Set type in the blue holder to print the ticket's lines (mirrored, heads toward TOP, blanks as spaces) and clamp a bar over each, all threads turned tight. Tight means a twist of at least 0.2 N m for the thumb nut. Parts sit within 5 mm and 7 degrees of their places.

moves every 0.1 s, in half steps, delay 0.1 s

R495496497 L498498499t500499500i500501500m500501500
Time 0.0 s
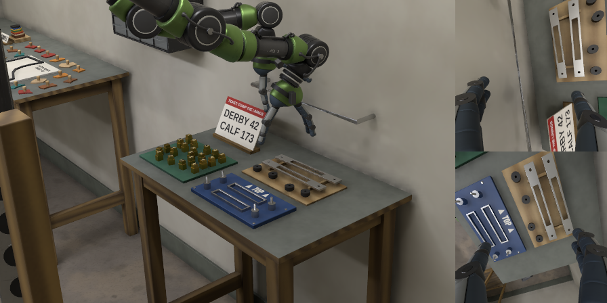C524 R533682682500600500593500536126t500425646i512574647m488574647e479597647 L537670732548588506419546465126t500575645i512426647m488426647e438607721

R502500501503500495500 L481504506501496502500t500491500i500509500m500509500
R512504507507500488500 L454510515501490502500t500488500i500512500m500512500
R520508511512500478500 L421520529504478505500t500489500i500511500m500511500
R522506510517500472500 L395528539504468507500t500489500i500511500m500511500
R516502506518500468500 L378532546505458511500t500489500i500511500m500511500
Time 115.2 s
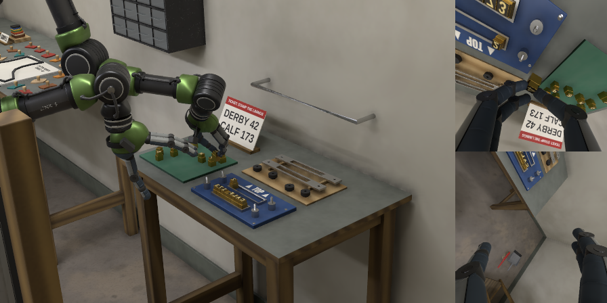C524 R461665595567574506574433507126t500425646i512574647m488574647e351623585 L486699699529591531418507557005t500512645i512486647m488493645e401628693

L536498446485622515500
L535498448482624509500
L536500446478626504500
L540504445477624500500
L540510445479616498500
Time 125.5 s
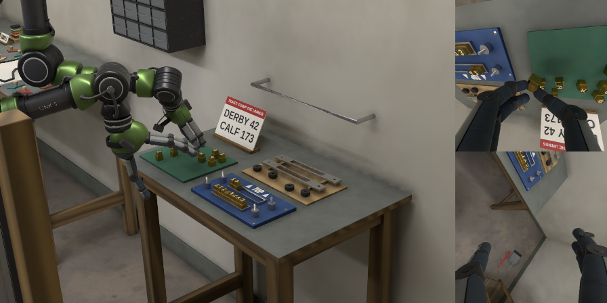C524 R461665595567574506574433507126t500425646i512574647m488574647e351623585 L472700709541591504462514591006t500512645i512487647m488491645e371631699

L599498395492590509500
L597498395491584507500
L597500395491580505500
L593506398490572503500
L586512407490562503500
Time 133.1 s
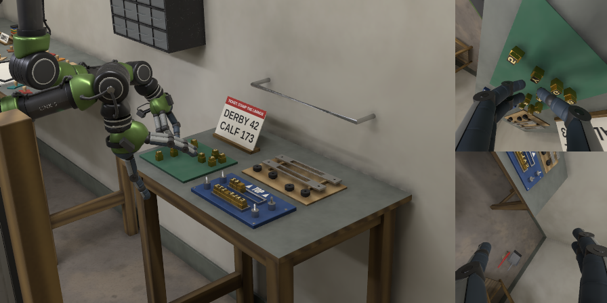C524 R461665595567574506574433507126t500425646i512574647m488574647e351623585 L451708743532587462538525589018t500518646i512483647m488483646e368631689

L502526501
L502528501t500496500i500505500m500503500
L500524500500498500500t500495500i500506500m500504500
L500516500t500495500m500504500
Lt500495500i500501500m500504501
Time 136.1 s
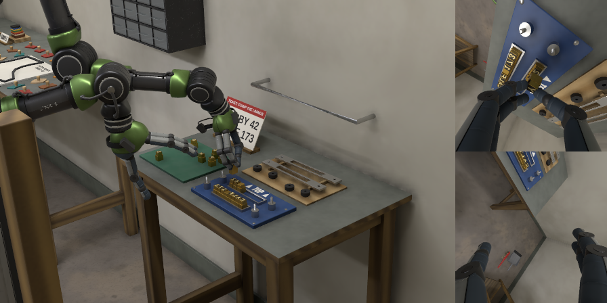C524 R461665595567574506574433507126t500425646i512574647m488574647e351623585 L499701680521591465546523586006t500512645i512487647m488490645e393630696

L535520448
L514516477500502500500
L504508493
hold
hold
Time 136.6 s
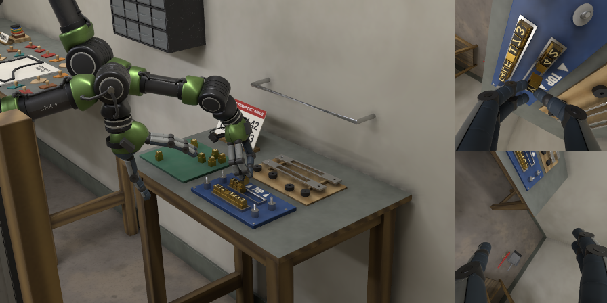C524 R461665595567574506574433507126t500425646i512574647m488574647e351623585 L505704671520592465547522585006t500512645i512487647m488490645e404627693

hold
hold
hold
hold
hold
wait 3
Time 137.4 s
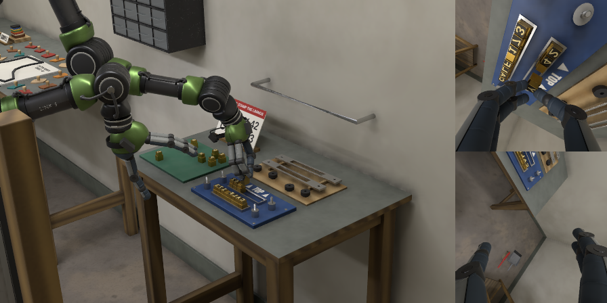C524 R461665595567574506574433507126t500425646i512574647m488574647e351623585 L505705671520592465547522585006t500512645i512487647m488490645e404627693

hold
L498500501
L499502498501502504500
L499506498501504504500
L499508498
L498510499
L498512499
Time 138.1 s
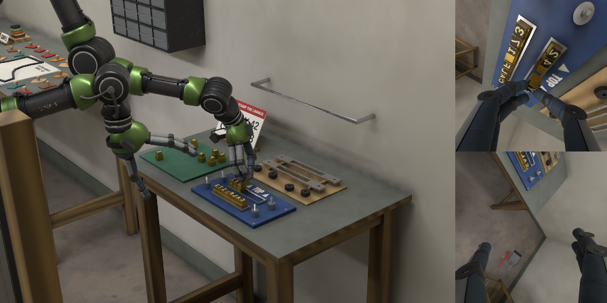C524 R461665595567574506574433507126t500425646i512574647m488574647e351623585 L506706671518592465548523585006t500512645i512487647m488490645e406627692

L496514501
L498514501
L498512501
L498512501
L498512501
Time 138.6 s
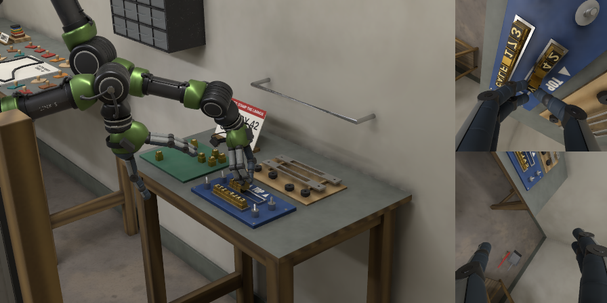C524 R461665595567574506574433507126t500425646i512574647m488574647e351623585 L505709671517592465548523585006t500512645i512487647m488490645e407627692

L497512503
L495514506
L493514506
L495512506
L495510504
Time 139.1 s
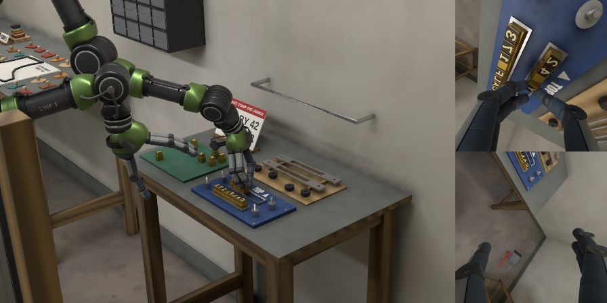C524 R461665595567574506574433507126t500425646i512574647m488574647e351623585 L505712671518592465548523585006t500512645i512487647m488490645e407626692

Lt500498499i500504498
L498500501t500501500i500501500
L498496501t500502500i500498500m500498500
Lt500503500i500497500m500497500
L498496501t500503500i500496500m500496500
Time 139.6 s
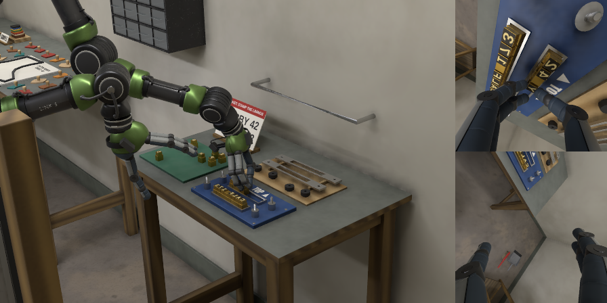C524 R461665595567574506574433507126t500425646i512574647m488574647e351623585 L505712672518592465548523585010t500514645i512485647m488489645e407626692

hold
Lt500502500i500498500m500497501
Lm500497501
Lt500501500i500500499
L497486503m500498501
L493464510
L481452535
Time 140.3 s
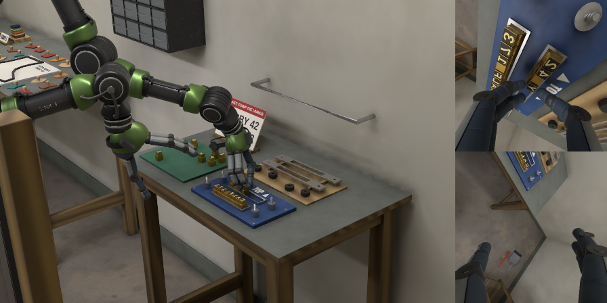C524 R461665595567574506574433507126t500425646i512574647m488574647e351623585 L505712672517592465548523585017t500517645i512483647m488484646e407626692

L466454570498500499500m500499500
L451468604497500497500
L442484623496500495500
L438492630496500495500
L436496633496498495500
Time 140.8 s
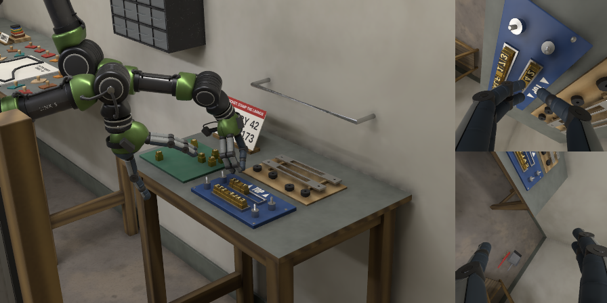C524 R461665595567574506574433507126t500425646i512574647m488574647e351623585 L497705688519591464548523584018t500518645i512483646m488483646e393630698

L436498633496498495500
L436500633496498495500
L436500631496500495500
L436500631496500495500
L436498633498498492500
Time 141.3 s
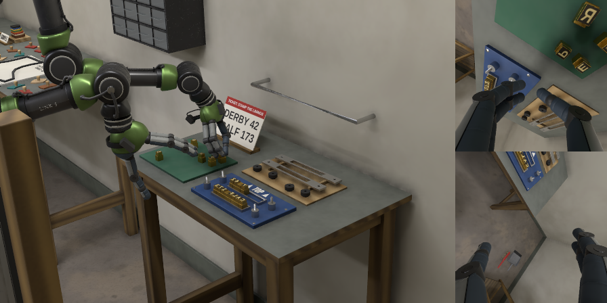C524 R461665595567574506574433507126t500425646i512574647m488574647e351623585 L487705711522590461548525584018t500518645i512483646m488483646e384631700

L436498633498498494500
L436498633498498494500
L438500632496500495500
L438502630
L440506625499500496500
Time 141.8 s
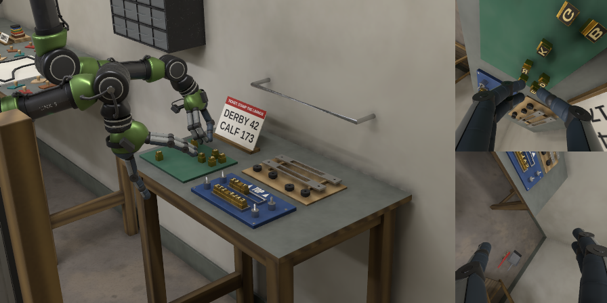C524 R461665595567574506574433507126t500425646i512574647m488574647e351623585 L474704740526587459549525584018t500518645i512483646m488483646e381631702

L449514604499498496500
L464522571
L480522539
hold
hold
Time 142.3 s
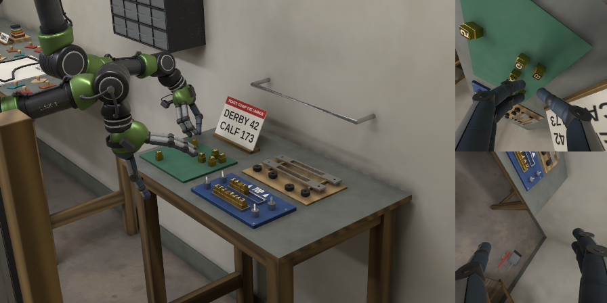C524 R461665596567574506574433507126t500425646i512574647m488574647e351623585 L466708757528586458549525584018t500518645i512483646m488483646e384631706

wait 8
L499500498
hold
hold
hold
L499508498
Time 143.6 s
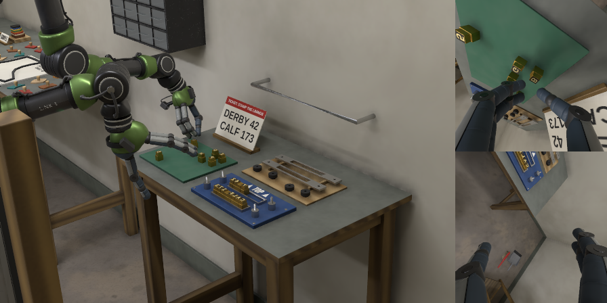C524 R461665595567574506574433507126t500425646i512574647m488574647e351623585 L466708757528586458549525584018t500518645i512483646m488483646e384631706

L501518498
L501526498
L502528499t500496500i500504500m500504500
L500522500
L500514500t500496500i500504500m500505500
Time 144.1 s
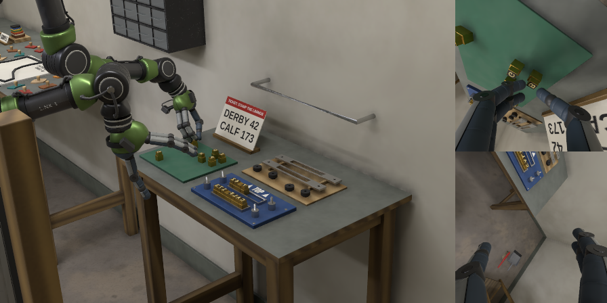C524 R461665595567574506574433507126t500425646i512574647m488574647e351623585 L466713757528586458549525584013t500515645i512485646m488485646e385631707

Lt500496500i500499500m500505500
Lt500499500i500501500m500501500
Lt500497499i500504499m500502499
Lt500496498i500506498
Lt500495498i500507498m500503499
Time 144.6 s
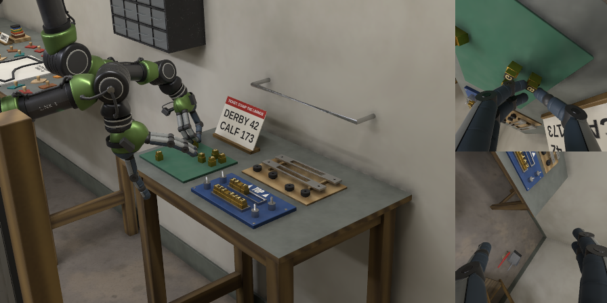C524 R461665595567574506574433507126t500425646i512574647m488574647e351623585 L466714757528586458549525584008t500513645i512486647m488489646e386631708

hold
L498496499
L498474499
L500448494
L513428471
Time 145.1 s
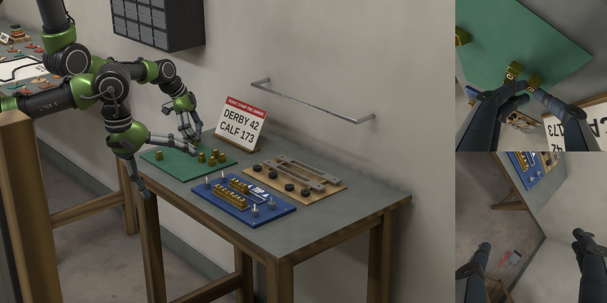C524 R461665595567574506574433507126t500425646i512574647m488574647e351623585 L466712757528586458549525584006t500512645i512486647m488491645e385631707

L525424443501500502500
L539442412503500503500
L550464390
L556482376503500503500
L559492371
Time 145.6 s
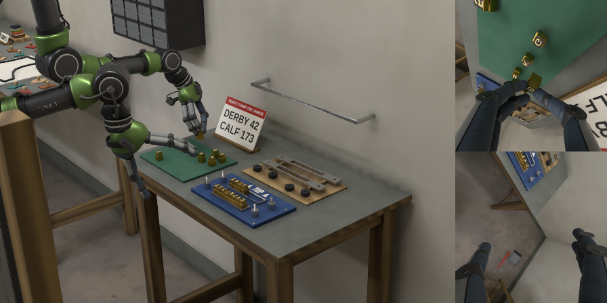C524 R461665595567574506574433507126t500425646i512574647m488574647e351623585 L474701741526588460548524584006t500512645i512486647m488491645e381632701

L560496368503500503500
L560498368
L560498368503500503500
L560498368503500503500
L560498368503500503500
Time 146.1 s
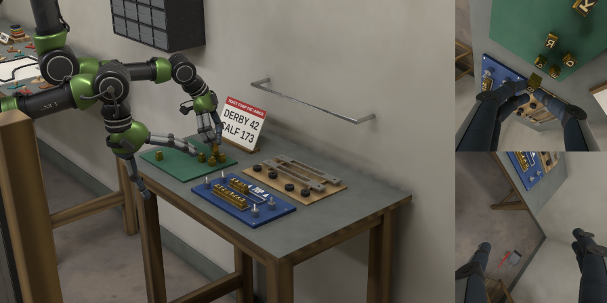C524 R461665595567574506574433507126t500425646i512574647m488574647e351623585 L485701718524589462548523585006t500512645i512486647m488491645e381632700

L560498368503500503500
L560498368503500503500
L560498368503500503500
L560498368
L560498368501500504500
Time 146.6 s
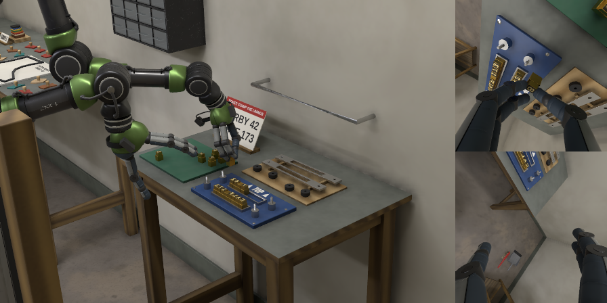C524 R461665595567574506574433507126t500425646i512574647m488574647e351623585 L498701690522591464547522585006t500512645i512486647m488491645e393630698

L557502373
L552506383501500504500
L535516413
L522520446
L507516475
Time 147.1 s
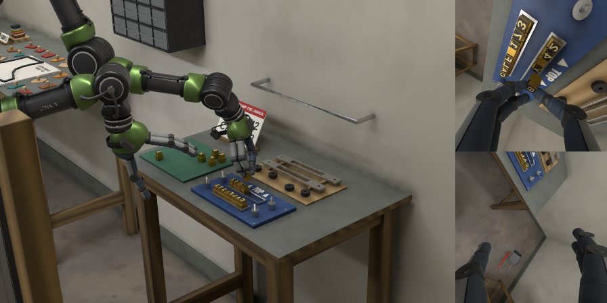C524 R461665595567574506574433507126t500425646i512574647m488574647e351623585 L507703670520592465546523586006t500512645i512486647m488491645e405627692

L502508491
hold
hold
hold
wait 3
L499500502
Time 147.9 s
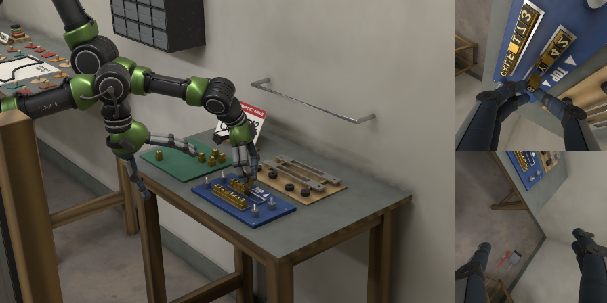C524 R461665595567574506574433507126t500425646i512574647m488574647e351623585 L508705668520592465546523586006t500512645i512486647m488491645e408626691

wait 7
L496500501500502500500
L496502499501504504500
L496506499
L498508501501502504500
L498510501t500497499i500507497
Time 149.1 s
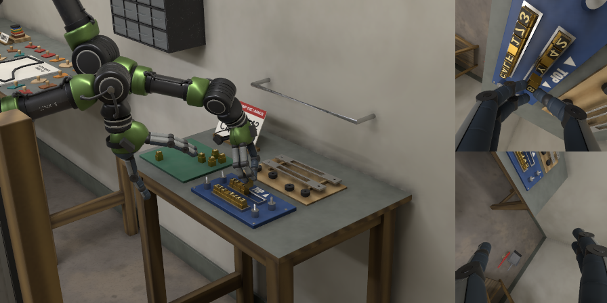C524 R461665595567574506574433507126t500425646i512574647m488574647e351623585 L508706668518592465547523585006t500512645i512486647m488491645e409626691

L498512501
L498512501
L498512501
L498512501
L498512501
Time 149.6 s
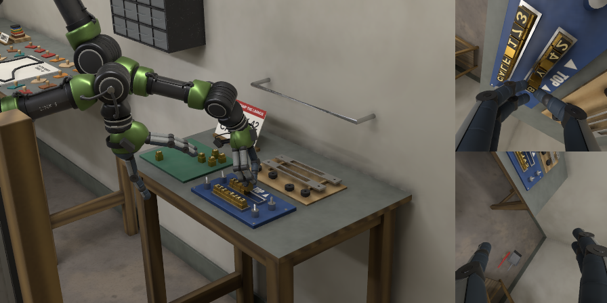C524 R461665595567574506574433507126t500425646i512574647m488574647e351623585 L508708668517592465547523585006t500512645i512487646m488491645e410625691

L498512501
L497512503
L495514506
L495514506
L495512504
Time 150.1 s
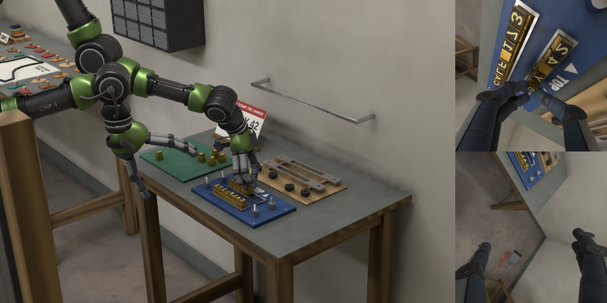C524 R461665595567574506574433507126t500425646i512574647m488574647e351623585 L508711668517592465547523585006t500512645i512487646m488491645e411625691

L495508504
Lt500498500i500503499
Lt500499500i500501500
L498498501t500501500i500498500m500498500
Lt500503500i500497500m500497500
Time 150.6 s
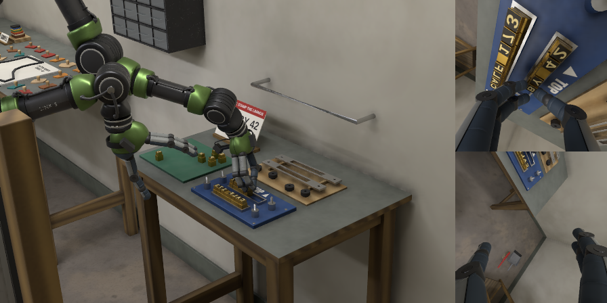C524 R461665595567574506574433507126t500425646i512574647m488574647e351623585 L507713669517592465547523585007t500513645i512485647m488491645e411625691

Lt500504499i500497499m500496500
Li500498500
Lt500502500m500497500
L498498501i500500501m500496501
Lt500501501
L496484501500498500500i500501500m500497501
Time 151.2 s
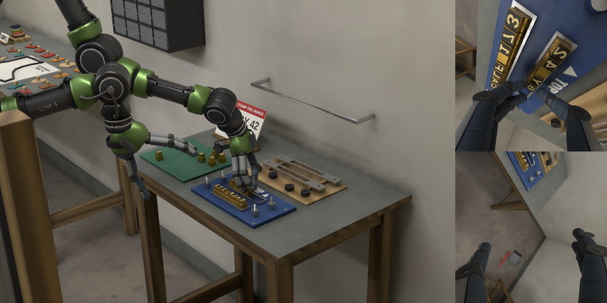C524 R461665595567574506574433507126t500425646i512574647m488574647e351623585 L508712669517592465547523585016t500517645i512483647m488485646e411625691

L495462504502494499500
L484448523503480497500t500501500
L465448558505460496500
L443462591507436494500
L429476614508418491500
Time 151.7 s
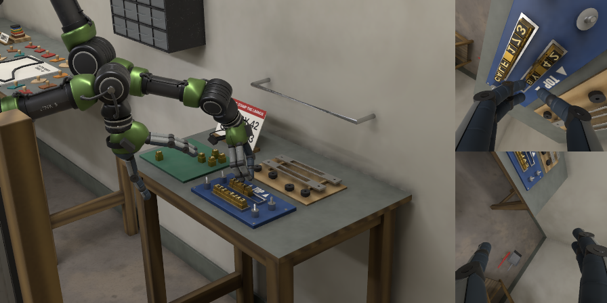C524 R461665595567574506574433507126t500425646i512574647m488574647e351623585 L505705674522593469536521591017t500518646i512483647m488484646e406627692

L423488624507404490500m500499500
L420494627507394488500
L420496627507388488500
L420498627506384486500
L422498627504384486500
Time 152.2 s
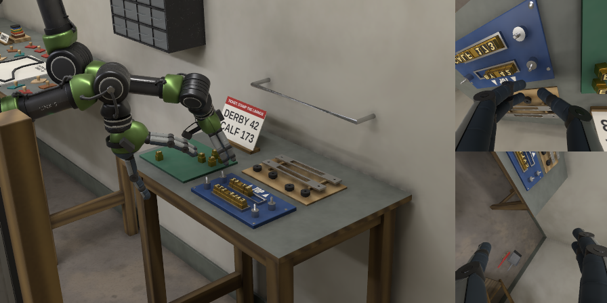C524 R461665595567574506574433507126t500425646i512574647m488574647e351623585 L489703701543590499466517592018t500518646i512483647m488483646e388631697

L420500627502388487500
L421504625501396487500
L423510622499406488500
L436518602497424490500
L455528569498448494500
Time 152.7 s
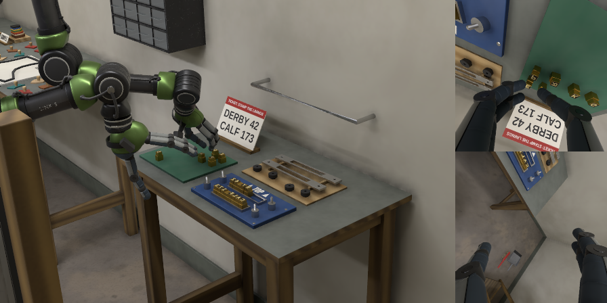C524 R461665595567574506574433507126t500425646i512574647m488574647e351623585 L474704725541587528417523550018t500518646i512483647m488483646e383631699

L475528536499468496500
L490520515
hold
L498504501
hold
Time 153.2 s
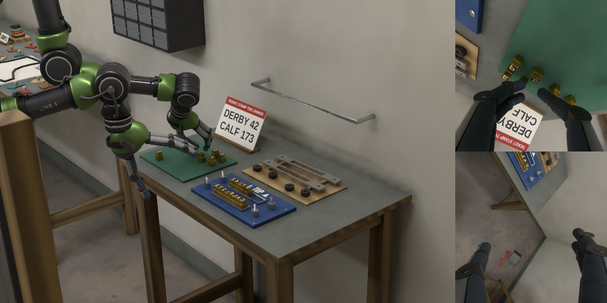C524 R461665595567574506574433507126t500425646i512574647m488574647e351623585 L472708730538586533411525538018t500518646i512483647m488483646e383631699

hold
hold
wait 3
L499508502500498500500
L497518505500496500500
L497526505
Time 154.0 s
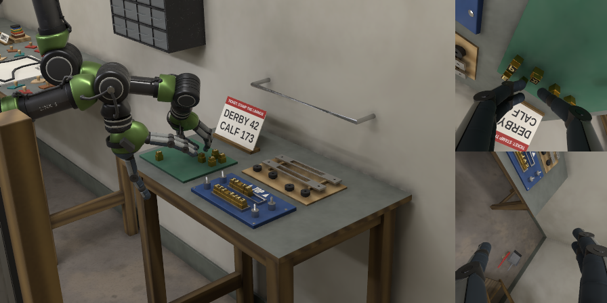C524 R461665595567574506574433507126t500425646i512574647m488574647e351623585 L471709730538586533411524537018t500518646i512483647m488483646e384631699

L499528502500496500500t500496500i500504500m500503500
L501522502t500495500i500505500m500504500
L500514500t500495500i500505500m500504500
L498508501t500495500i500505500m500504500
Lt500499500i500501500m500504500
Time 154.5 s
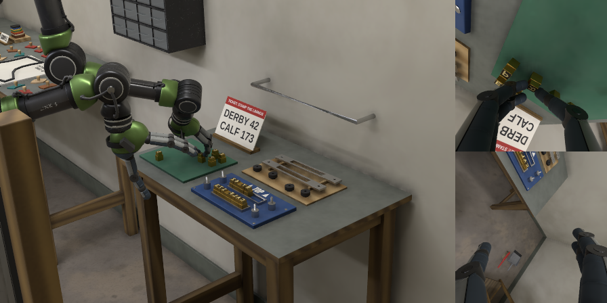C524 R461665595567574506574433507126t500425646i512574647m488574647e351623585 L472714731537586534410524536010t500514646i512487647m488487646e386631699

Lt500497498i500503498m500501499
Lt500495497i500506497m500502498
Lm500501499
Li500507498m500502500
L498494499t500496499
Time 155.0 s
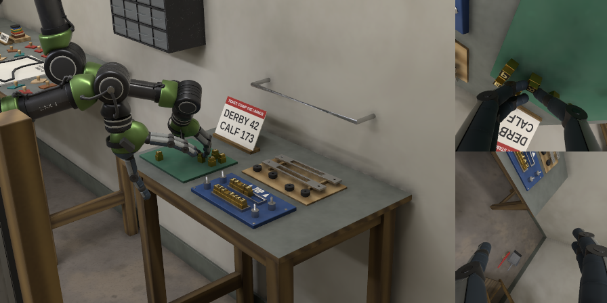C524 R461665595567574506574433507126t500425646i512574647m488574647e351623585 L471714731537586534410524536007t500512644i512487647m488490645e386631699

L498470499
L501444496500504500500
L511424480501518502500
L525420457504536505500
L543436425504558507500
